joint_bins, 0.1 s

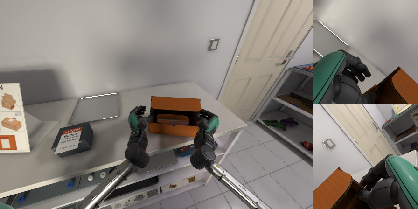R joints 20 31 -48 119 -49 -73 152, 536 -117 1026, 92 35 -17, 38 -91 15, 0, tips 16 38 125, 21 52 126, 5 51 124, -12 51 121, -27 49 110. L joints 4 21 -34 125 -54 -62 141, 510 120 1026, 91 -37 -19, -40 -91 -13, 31, tips 15 -23 124, 21 -68 125, 4 -68 125, -12 -69 122, -27 -71 110. Torso joints 300. Base. Head 9 33. Camera 119 12 1369, 79 13 -60, 15 -99 -1

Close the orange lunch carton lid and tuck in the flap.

128 128 128 128 128 128 128 0 128 128 128 128 128 128 128 128 128 128 128 128 128 128 128 119 149 141 139 147 141 131 109 128 128 128 128 128 128 128 128 128 128 128 128 128 128 128 128 128 128 128 128 128
